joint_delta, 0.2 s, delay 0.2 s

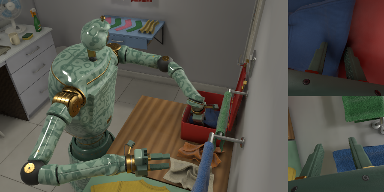R joints 15 75 -7 119 -165 9 -35, 592 -338 221, 91 40 -3, 3 1 100, 46. L joints 101 6 -103 55 -139 102 17, 672 124 33, 21 33 -92, -3 -94 -34, 31. Torso joints 212. Base. Camera 752 -948 1026, -29 74 -61, 94 34 -4

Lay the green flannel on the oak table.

R500500500499500500500500 L489536555528531463512521 B500500500
